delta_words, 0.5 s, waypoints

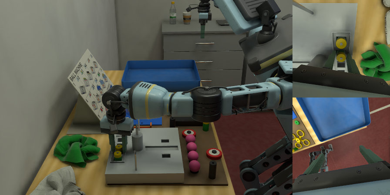R 308 434 1762, 0 100 0, 16 0 99, 110. L -121 658 966, 0 100 0, -97 0 24, 34. Base. Camera 728, -1 42 91, 100 3 0

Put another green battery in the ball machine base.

R right 0 L right 9 up 66 away 6 close 1
